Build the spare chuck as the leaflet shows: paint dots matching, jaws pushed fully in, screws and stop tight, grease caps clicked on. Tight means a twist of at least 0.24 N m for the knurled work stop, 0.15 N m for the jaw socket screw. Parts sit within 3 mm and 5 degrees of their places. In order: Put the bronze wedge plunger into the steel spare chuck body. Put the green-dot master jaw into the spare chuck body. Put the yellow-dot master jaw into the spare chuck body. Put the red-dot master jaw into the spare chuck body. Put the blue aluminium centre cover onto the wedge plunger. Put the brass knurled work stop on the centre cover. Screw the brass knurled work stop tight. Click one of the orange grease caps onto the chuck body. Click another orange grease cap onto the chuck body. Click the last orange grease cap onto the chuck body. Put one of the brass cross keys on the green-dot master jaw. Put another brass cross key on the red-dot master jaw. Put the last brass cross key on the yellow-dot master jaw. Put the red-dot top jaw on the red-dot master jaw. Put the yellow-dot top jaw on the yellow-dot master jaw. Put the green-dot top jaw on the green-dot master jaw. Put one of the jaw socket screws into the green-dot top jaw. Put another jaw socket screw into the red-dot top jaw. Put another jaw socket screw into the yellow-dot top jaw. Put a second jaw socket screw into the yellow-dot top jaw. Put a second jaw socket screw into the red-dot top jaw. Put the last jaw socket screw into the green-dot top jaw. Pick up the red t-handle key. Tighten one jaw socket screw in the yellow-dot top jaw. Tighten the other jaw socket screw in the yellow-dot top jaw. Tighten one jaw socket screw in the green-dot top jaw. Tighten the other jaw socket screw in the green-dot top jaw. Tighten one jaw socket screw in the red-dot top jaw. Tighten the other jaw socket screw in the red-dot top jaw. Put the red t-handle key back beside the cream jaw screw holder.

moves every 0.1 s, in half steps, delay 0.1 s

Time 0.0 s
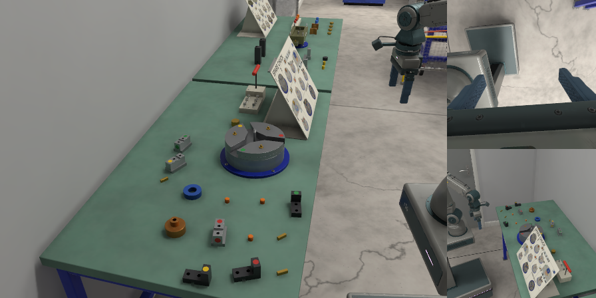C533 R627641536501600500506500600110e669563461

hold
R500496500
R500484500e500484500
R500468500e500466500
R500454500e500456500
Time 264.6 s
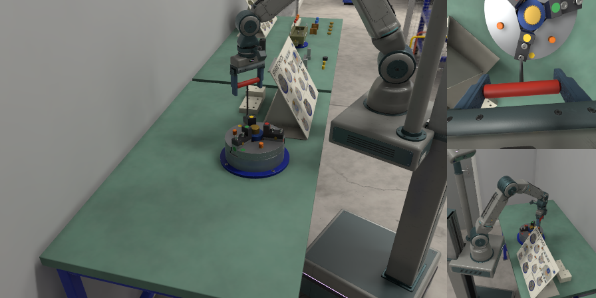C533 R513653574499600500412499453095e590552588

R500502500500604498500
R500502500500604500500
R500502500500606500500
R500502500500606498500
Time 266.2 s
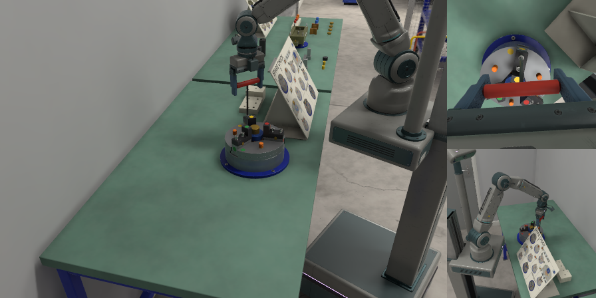C533 R513653575500600500594500533095e590552567

R500500500500604502500
R502500499500604502500
R500500500500604500500
R500500500500606500500
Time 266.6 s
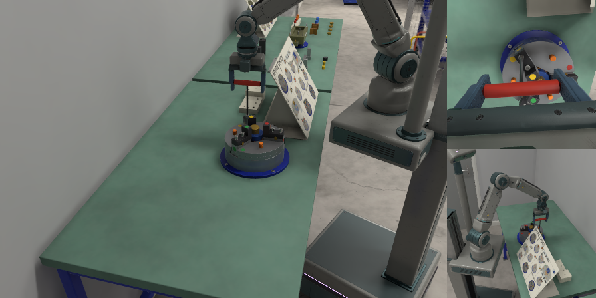C533 R514653575500600500594500466095e590553562

R500498500500596500500
R502490500502544500500
R500482500500486500500
R500484502500436500500
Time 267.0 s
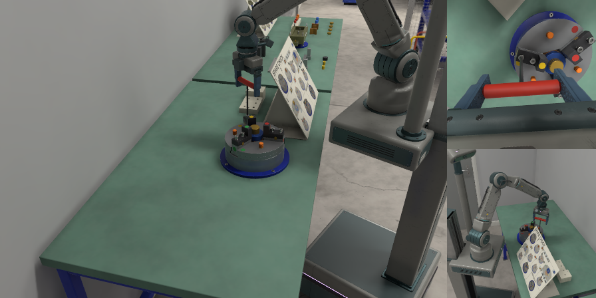C533 R514653574501600500557500418095e590554558

R500494502500404500500
R500500500500392500500
R500500500500392500500
R500498502500390500500
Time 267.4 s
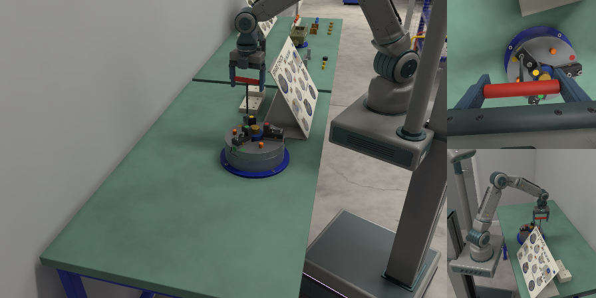C533 R513651574500600501597500478095e591552564

R500498502500390500500
R500500500500390500500
R500500498498390500500e499498518
R500500500500390500500
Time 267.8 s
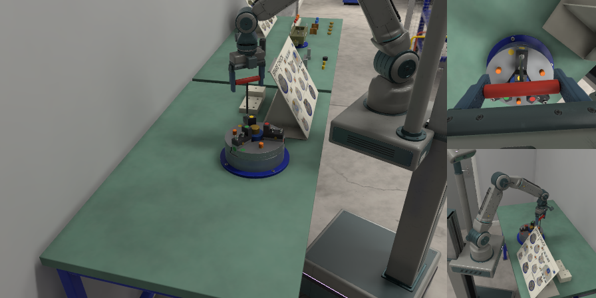C533 R513651574500600500582500557095e591551570

R500500500500390500500
R500498500500390500500
R500498500500390500500
R500500498500390500500
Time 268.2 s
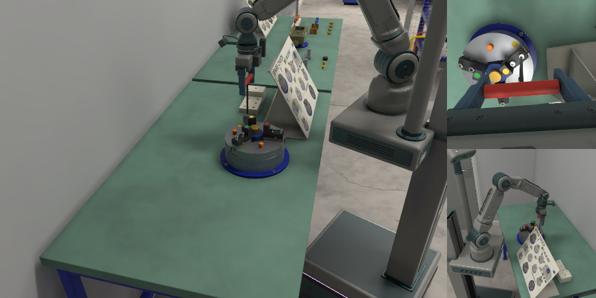C533 R513651574500600500523500597095e591551573

R500500498500388500500
R500498500500388500500
R500498500500390500500
R502500500500390500500
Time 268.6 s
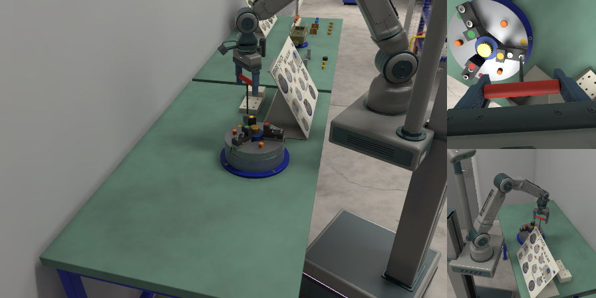C533 R513651574500600500443500582095e591551579

R502500499500390500500
R502500500500390500500e500500515
R502500500500390500500
R500500498500390500500
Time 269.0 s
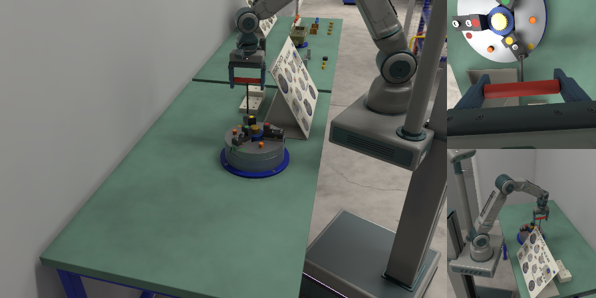C533 R513651574500600500401500513095e591551583

R500500500500390502500
R501498502500390502500
R501500502500394500500
R500502500500420500500
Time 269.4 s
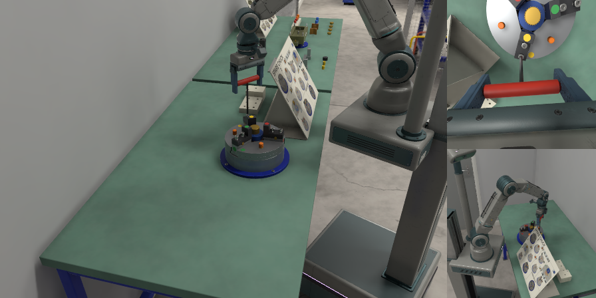C533 R514651574500600500431500428095e591552590

R500506500500450500500
R502510500500476500500
R500512500
R500508500
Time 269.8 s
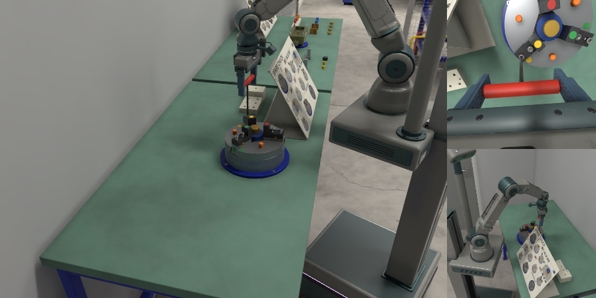C533 R514652574500600500458500409095e590552591

hold
hold
hold
R500502500500516498500
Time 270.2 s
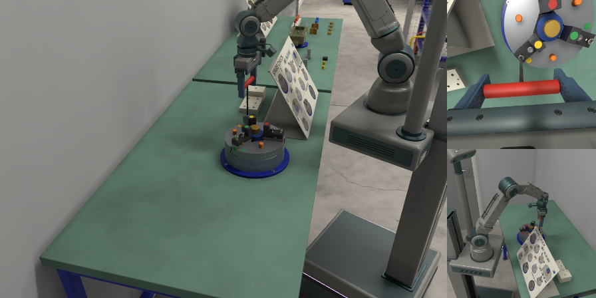C533 R513653574499600500458500409095e590552591

R500502500500536498500
R500502500500564500500
R500502500500590500500
R500502500500602500500
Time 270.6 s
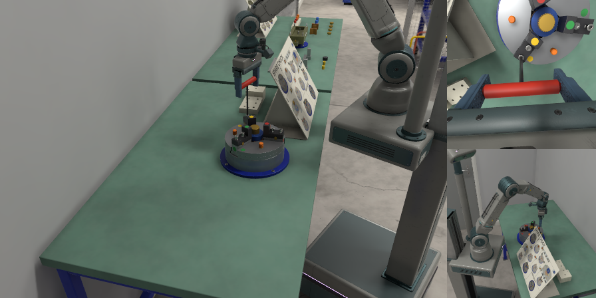C533 R513653574500600500429500430095e590552588

R500502500500606498500
R500502500500606498500
R500502500500604500500e500498469
R500502500500604500500
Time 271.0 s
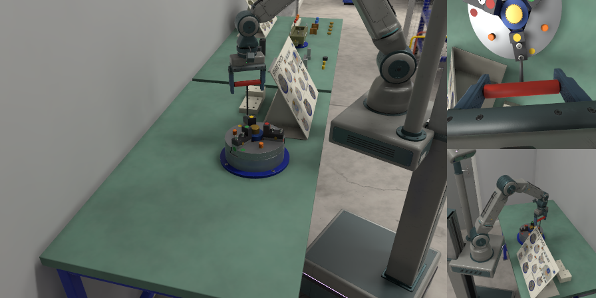C533 R513653574500600500400500492095e590552585

R500502498500604500500
R500502500500604498500
R500502500498606500500
R500502500498606500500
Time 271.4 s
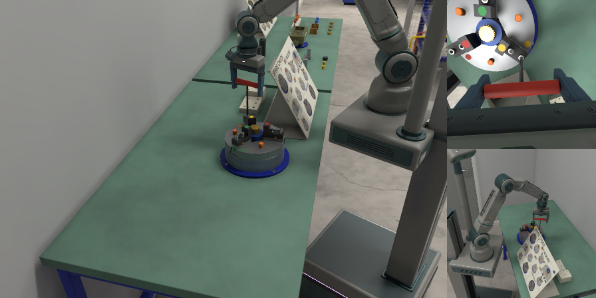C533 R513653574500600501424499565095e590551579

R500502500500604500500
R500502500500604500500
R500502500498604500500
R500502500498606500500
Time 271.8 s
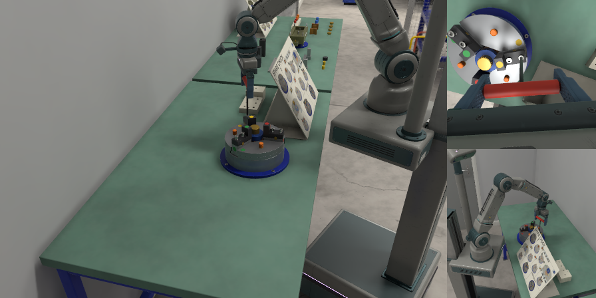C533 R513653574500600501494499600095e590551574

R500502500500606500500
R500502498500604500500e499504471
R500502500500604500500
R500502500500604500500
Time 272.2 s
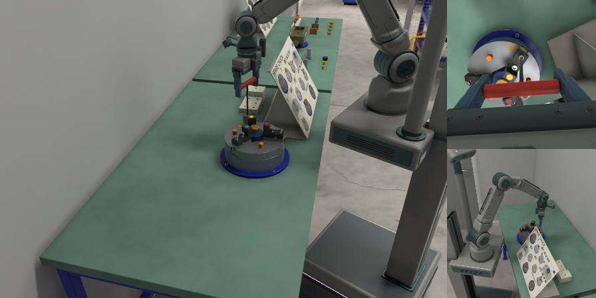C533 R513654575500600501574499567095e590552568

R500500500500604502500
R500500500500606502500
R500500500500606500500
R500500500500604500500
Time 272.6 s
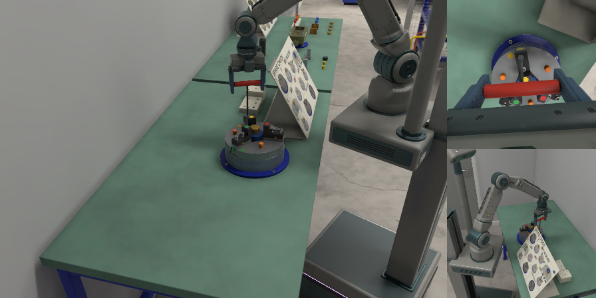C533 R513654575501600500600499504095e590553564

R500500500500604502500
R502500500501604502500e501508465
R500500500502596500500
R500490500502546500500
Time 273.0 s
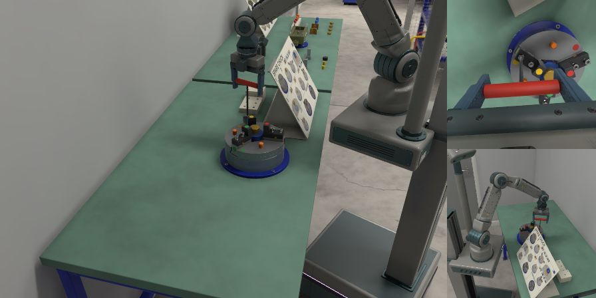C533 R514654574500600500567500426095e589555556

R500482500500486500500
R500484502500436500500
R500494502500404500500
R500500500500392500500
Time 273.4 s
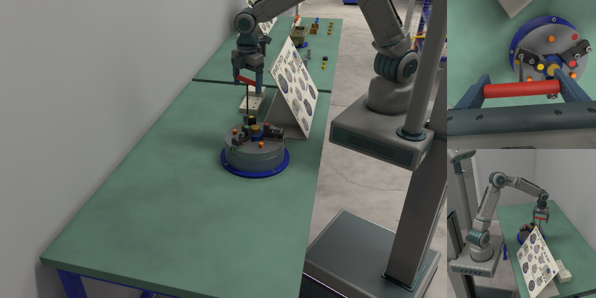C533 R514651575500600501574500432095e590554558

R500500500498390500500
R500500500498390500500
R498498501500390500500
R500498500500390500500
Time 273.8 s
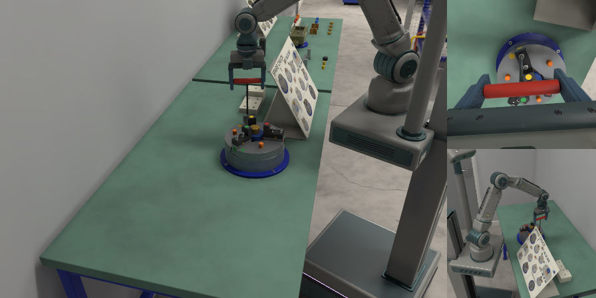C533 R513651575500600500598500519095e591552566

R500498500500390500500
R500500500500390500500
R500500500500390500500e500498516
R500500498500390500500
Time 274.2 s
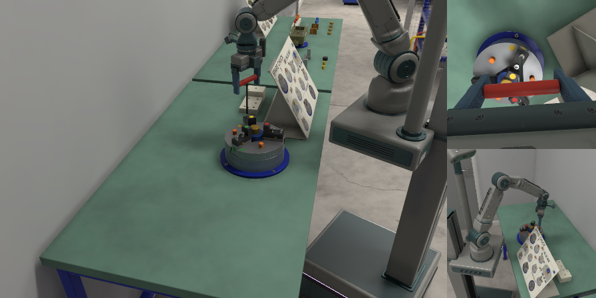C533 R513651575500600500552500585095e591551571

R500500498500390500500
R500498500500390500500
R502498500500390500500
R502500499500390500500
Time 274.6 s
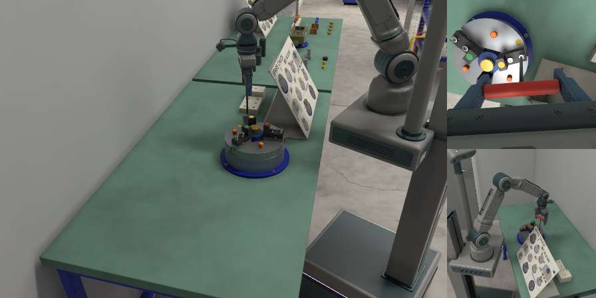C533 R513651574500600500482500598095e591551575

R500500498500388500500
R500500500500388500500
R502500500500390500500
R502498500500390500500
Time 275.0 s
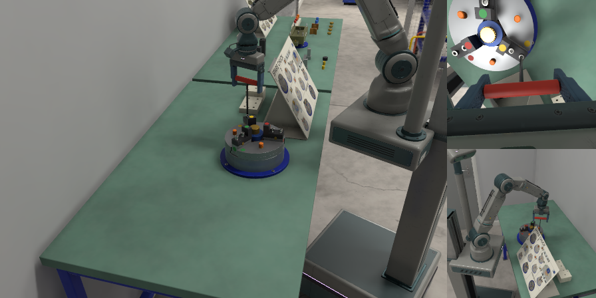C533 R513651574500600500409500542095e591551581

R502498500500390500500e500500516
R500500500500390500500
R500500500500390500500
R501500502500390500500
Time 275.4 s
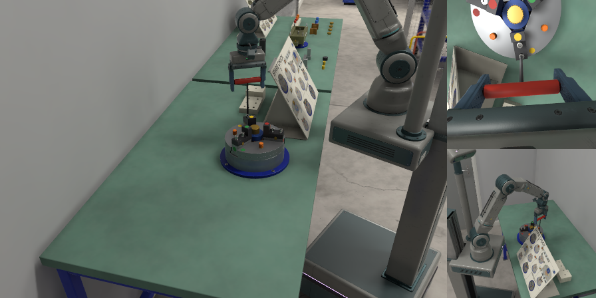C533 R513651574500600500408500461095e590551586

R501500502500394500500
R502502500500420500500
R500504500500450502500
R500510500500476502500
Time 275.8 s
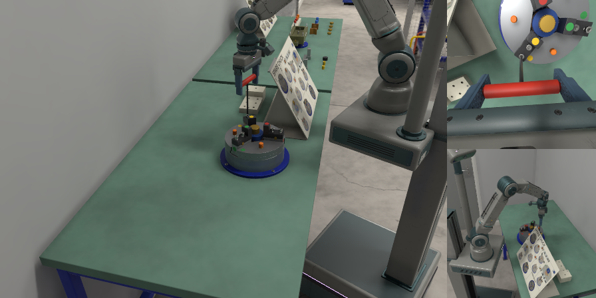C533 R514651574500600500452500412095e590552590

R500514500500494500500
R500510500
hold
R502500500500500500500
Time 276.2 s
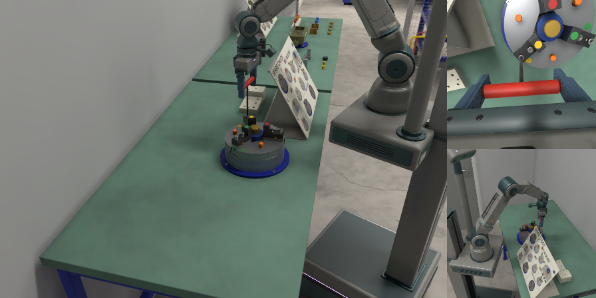C533 R513653574500600500458500409095e589552590

hold
R500500500500502500500
R500500500500516500500
R500502500500534500500
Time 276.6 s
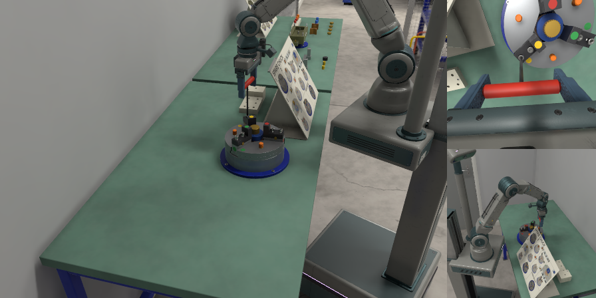C533 R513653574499600500456500410095e589552590

R500502500500564500500
R500502500500592500500
R500502500500606498500
R500502500500608498500e498500468
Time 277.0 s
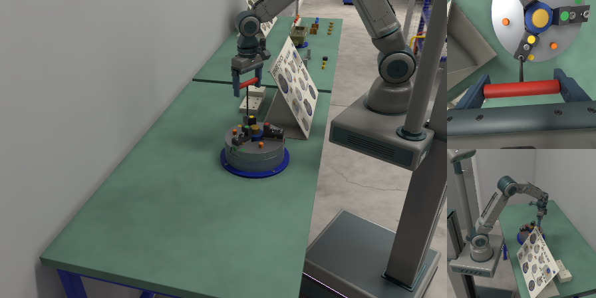C533 R513653574499600500422499438095e590552588

R500502500500608500500
R500502498500606500500
R500502500500606500500
R498502500499608498500
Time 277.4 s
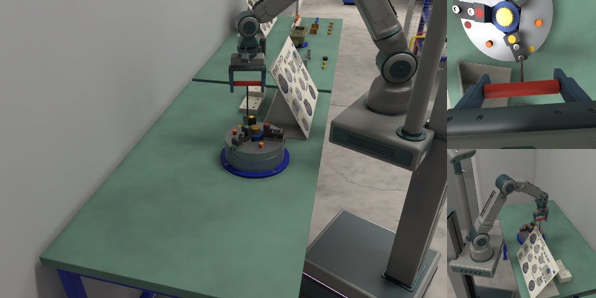C533 R513654574499600500403499524095e590551580

R500502500498608500500
R500502500500606500500
R500502500500606500500
R500502500498608500500
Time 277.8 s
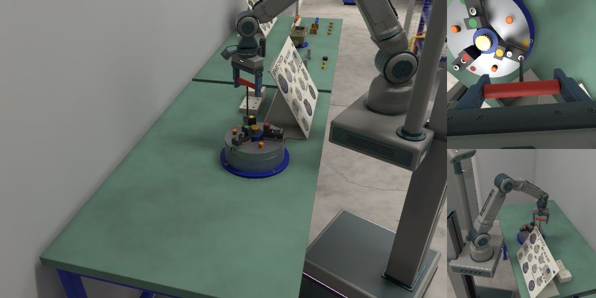C533 R513654574500600500442499581095e590551577

R500502500498608500500e499502471
R500502500500606500500
R500502498500606500500
R500502500500608500500
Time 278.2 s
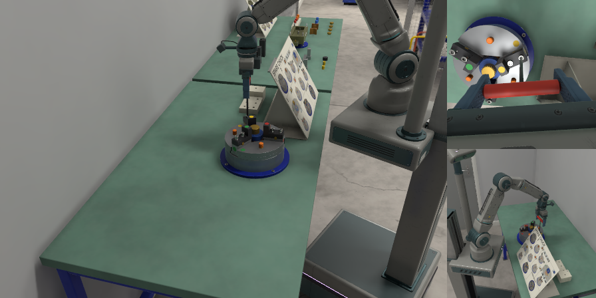C533 R513654575500600500519500598095e590552571

R500502500498608500500
R500502500498606500500
R500500498500606502500
R500500498500608502500
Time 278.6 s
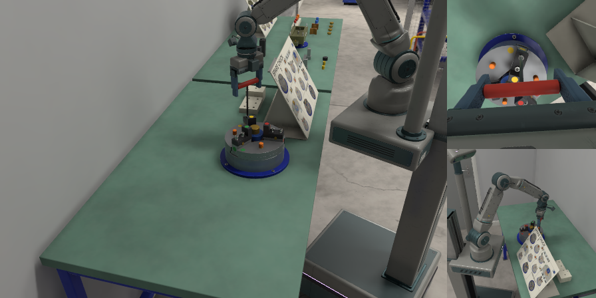C533 R513654575501600500584499554095e590552567

R500500500500608500500
R498500500500606500500e498508467
R500500500500606502500
R500500500501606502500
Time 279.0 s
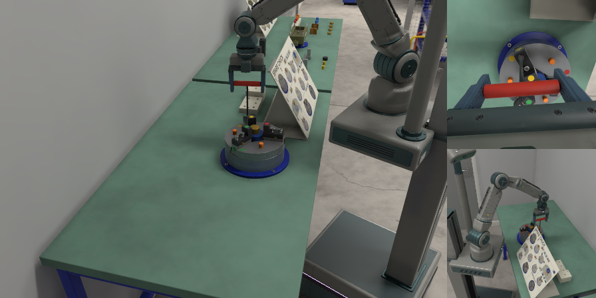C533 R513654575501600500597499475095e589554560

R500500500500608500500
R500500500500608500500
R500500500502608500500
R500500500502600500500
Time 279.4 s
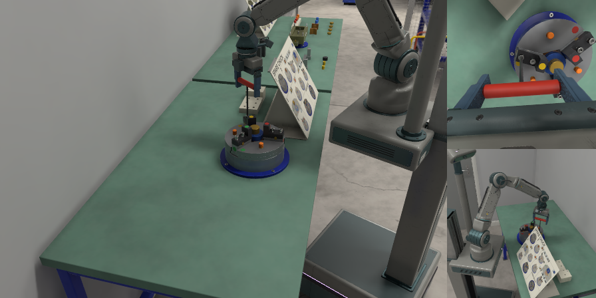C533 R514654574501600500540499409095e589556552

R500500500502564500500
hold
hold
hold
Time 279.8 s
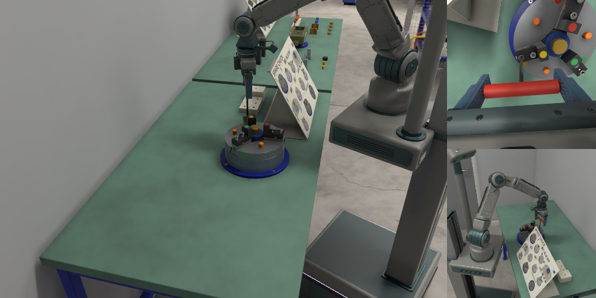C533 R514654574500600500505500400095e589557550

R500496500502494500500
R500488500502480500500
R500474500502460500500
R502464499500442500500e514484518
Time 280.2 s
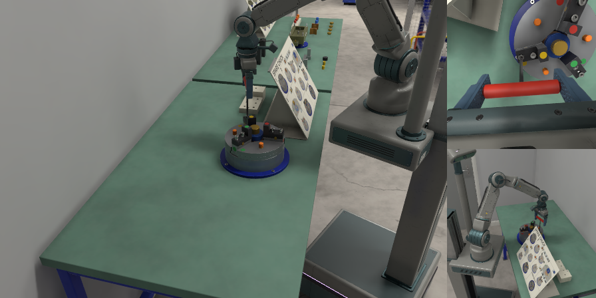C533 R513652574500600501516501401095e590556551

R502476499498420500500e511484521
R501492496498404500500e508488527
R501498496500398500500
R501496496500396500500
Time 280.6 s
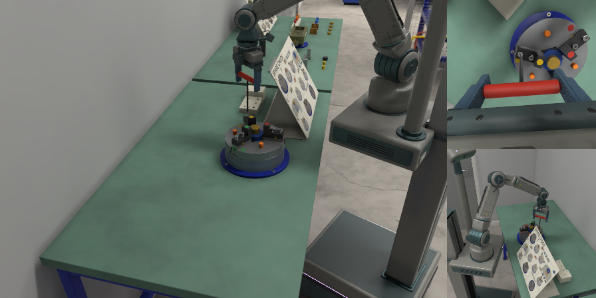C533 R514648574500600500564500423095e592553555

R501496494500396500500
R501498496500396500500
R503498497500396500500
R503498497500396500500
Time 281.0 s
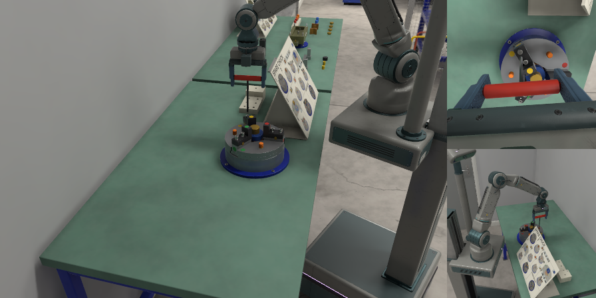C533 R514648573500600500600500501095e593551563

R501498494500396500500
R501496494500396500500
R501496496500396500500
R501498496500398500500
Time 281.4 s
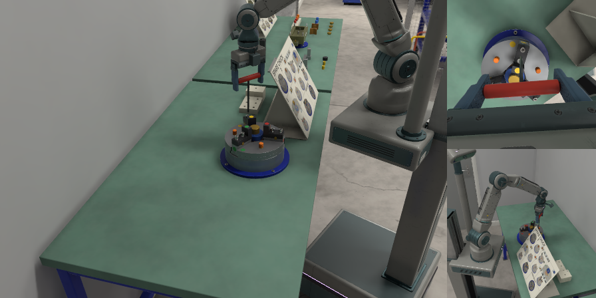C533 R514647571500600500576500565095e594550567

R501498496500398500500e499498512
R501498496500396500500
R503498497500396500500
R503498497500396500500
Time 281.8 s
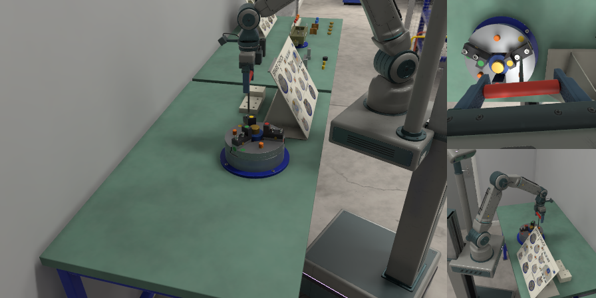C533 R514647570500600500499500600095e594549571

R501496496500396500500
R501496494500396500500
R501498496500396500500
R501498496500396500500
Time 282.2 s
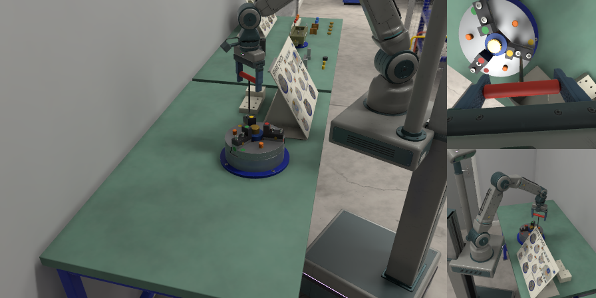C533 R515646569500600500428500569095e594549576

R501498496500396500500
R501498494502396500500e501500511
R501498494500398500500
R501498494500398500500
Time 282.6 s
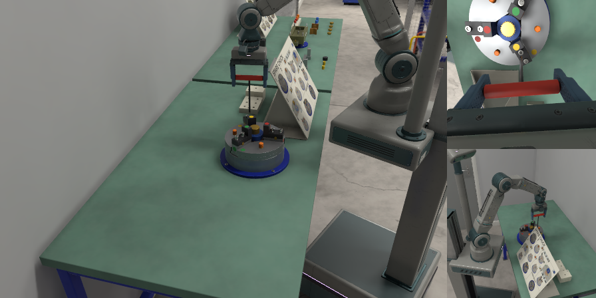C533 R515646568500600500400500498095e594549579

R500500498500398500500
R502506499500406500500
R502514499500440500500
R500520498500474500500
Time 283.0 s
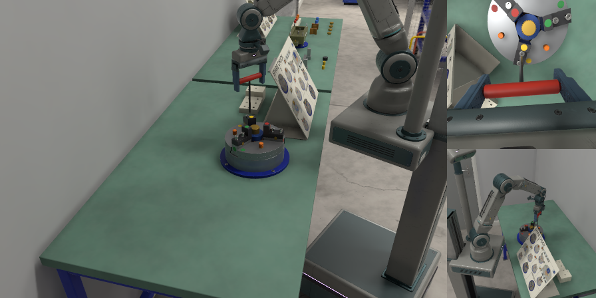C533 R515646568500600500422500438095e593550582

R500516498500492500500
hold
hold
hold
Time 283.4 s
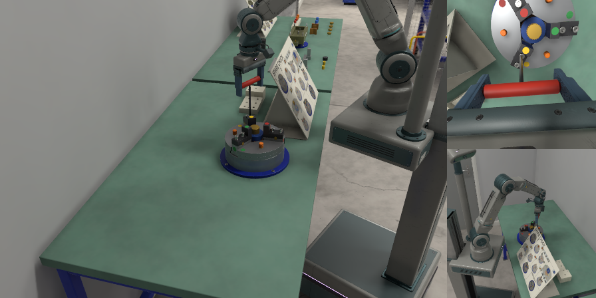C533 R515650568500600500430500429095e592550583

R498504500498498501500
R498510500
R500514502500500500500
R500512502
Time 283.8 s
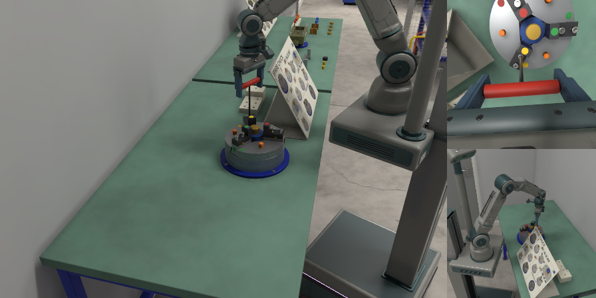C533 R515651568500600500430500428095e591551583

R500506500
hold
hold
R500502500500516500500
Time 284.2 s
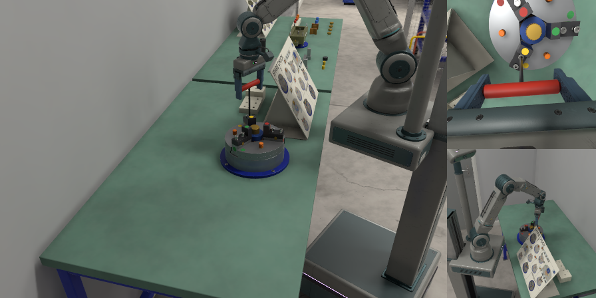C533 R515652568500600500430500428095e591551583

R500502500500536500500
R500502500500564500500e499498479
R500502500500590500500
R500502500500604498500
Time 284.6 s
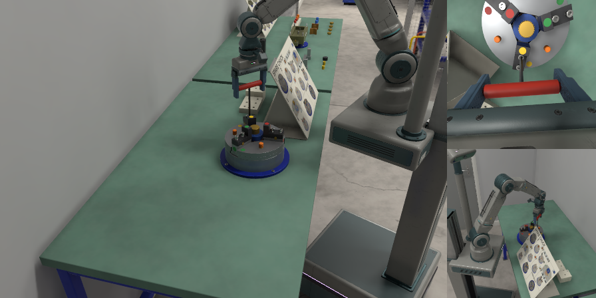C533 R515653568500600500409500458095e591551581

R500502500500606500500
R500502500500604500500
R500502500500604500500
R500502500500606500500
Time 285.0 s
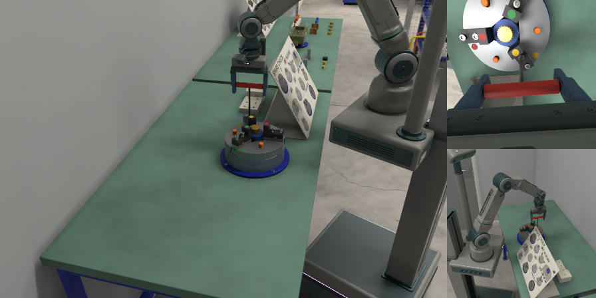C533 R515653568500600500410500544095e591550575

R500502500500604500500
R500502500498604500500e501504473
R500502502498606500500
R500502500500606500500
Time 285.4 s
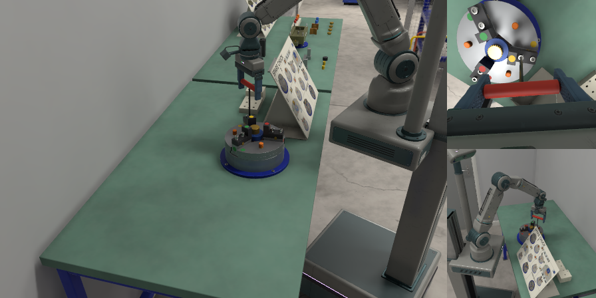C533 R515653568500600500460500591095e592551571

R500502500500604500500
R500502500500604500500
R500502500500604500500
R500502500500604500500
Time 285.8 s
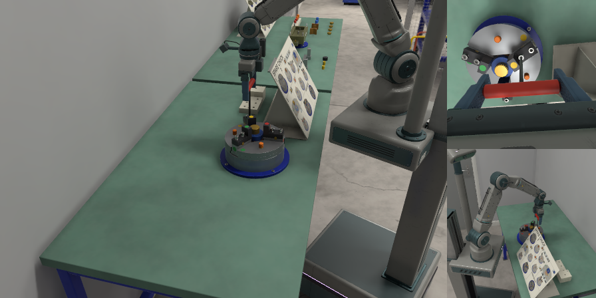C533 R515653568500600500546499589095e592551565

R500502500500606502500
R500502500500606502500e502504469
R500502500500604500500
R500502500500604500500
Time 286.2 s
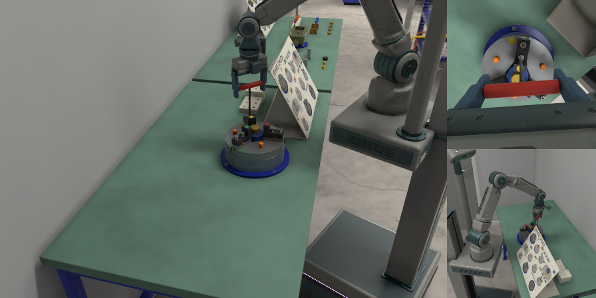C533 R515653568500600500592500539095e592552561

R500502500500604500500
R500502500500604502500
R500502500502606500500
R498502500502606500500
